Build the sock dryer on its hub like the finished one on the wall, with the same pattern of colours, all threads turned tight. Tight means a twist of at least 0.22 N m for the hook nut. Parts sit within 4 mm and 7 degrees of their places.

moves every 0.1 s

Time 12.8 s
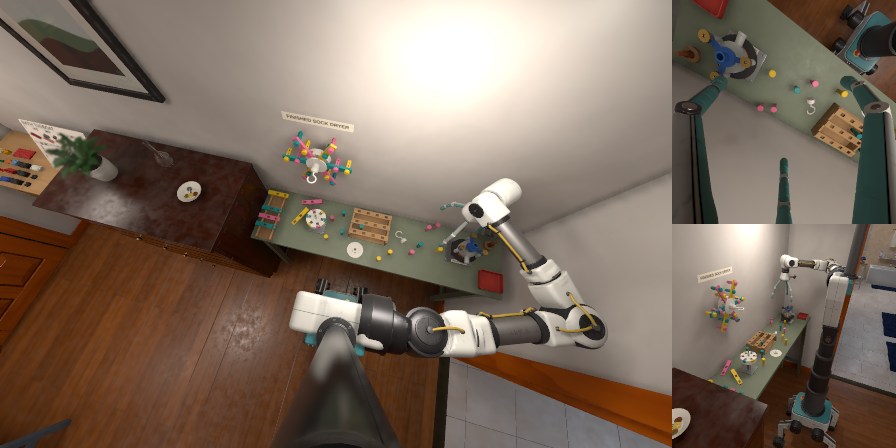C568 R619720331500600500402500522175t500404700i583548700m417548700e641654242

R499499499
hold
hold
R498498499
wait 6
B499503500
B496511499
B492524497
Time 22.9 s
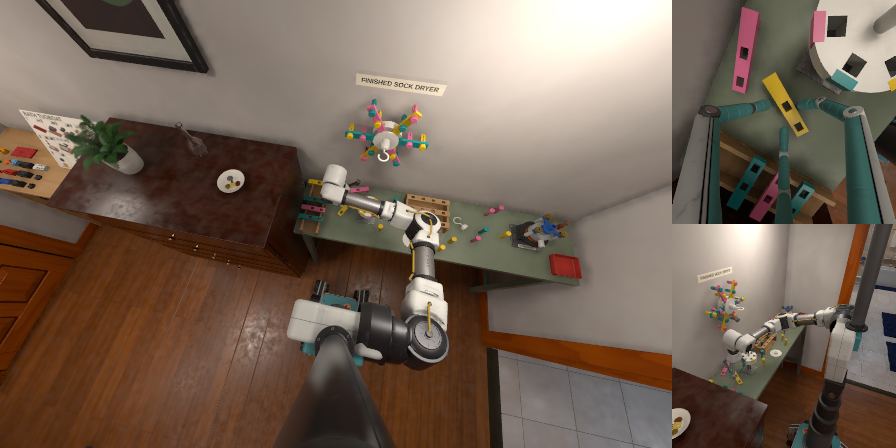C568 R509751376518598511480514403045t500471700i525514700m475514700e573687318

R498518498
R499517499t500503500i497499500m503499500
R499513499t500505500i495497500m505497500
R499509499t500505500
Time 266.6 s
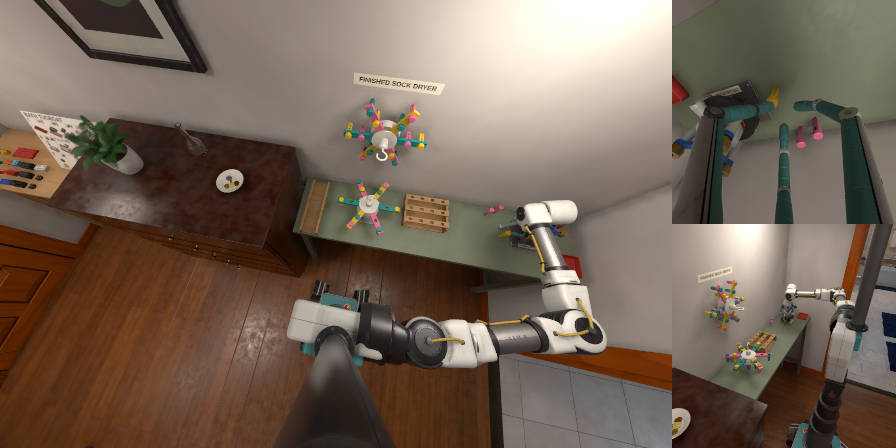C568 R691736335518597513453497588034t500477700i520512700m480512700e640656240

R523506497491516510500
R512507497495509505500
hold
hold
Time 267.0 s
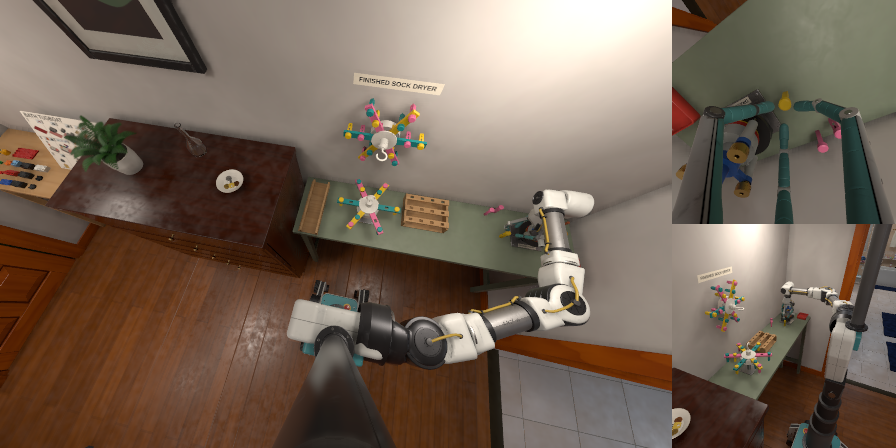C568 R696738333509599504466500594034t500477700i520512700m480512700e638657253

hold
hold
R498507500
R498515500
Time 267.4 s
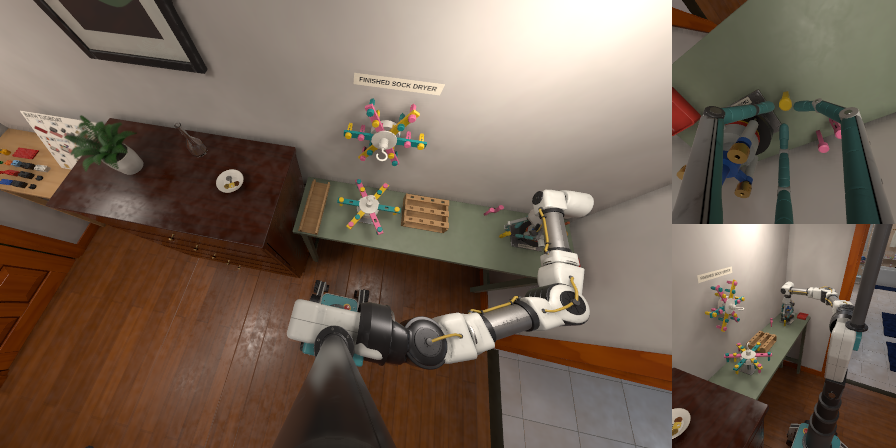C568 R696739333510599503467500594034t500477700i520512700m480512700e638657253

R498519500
R498518500t500503500i497498500m503498500
R498513499t500505500i496497500m505497500
R498510498t500505500i496497500
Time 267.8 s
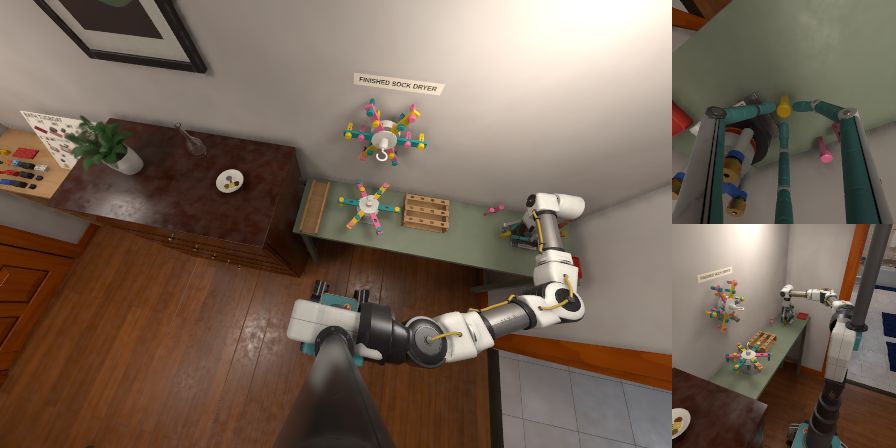C568 R696745334510599503467500594028t500480700i518510700m482510700e638659254

Rt500505500i495497500m505497500
Rt500505500i495498500m505497500
R498499499t500505500i495498500m505497500
Rt500505498i494496497m506496497
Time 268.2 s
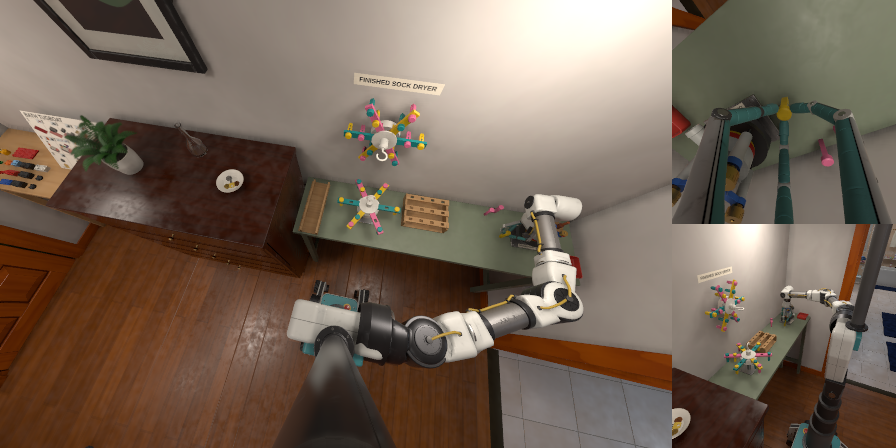C568 R696747334510599503467500594020t500484700i514508700m486508701e638660254

Rt500512495i485491493m515491493
Rt500518492i477486489m524486489
Rt500519493i476486489m524486489
hold
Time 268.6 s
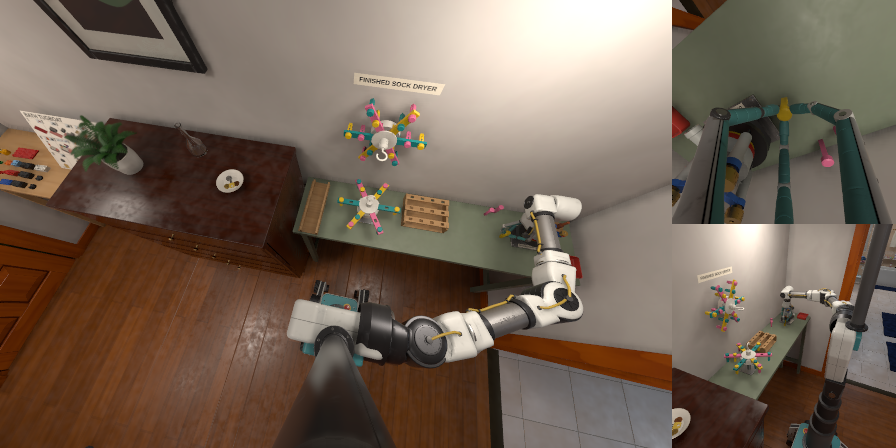C568 R696747334510599503467500594017t500486698i513508699m487508699e638660254

Rt500517494i476485489m524486489
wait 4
R498497499
hold
hold
R489487499500499500500
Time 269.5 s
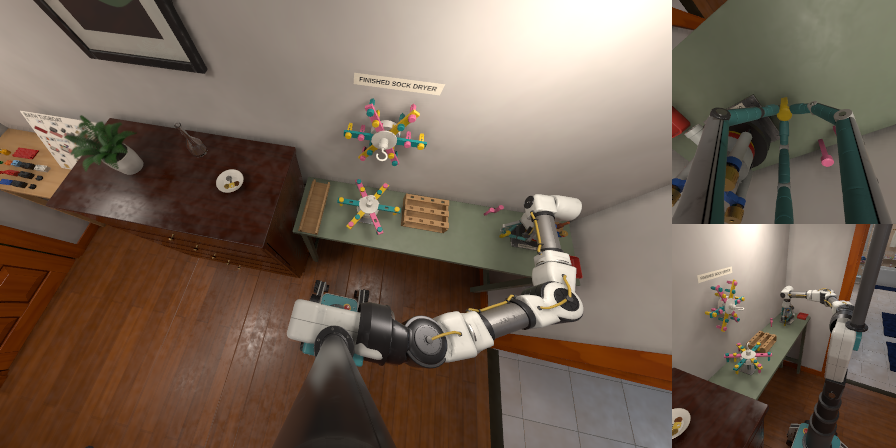C568 R696747334510599503467500594017t500486698i513508699m487508699e637660254

R477477500500497500500
R458466502500494500500
R442463503500492500500i477484489m524487489
R431462503500490501500
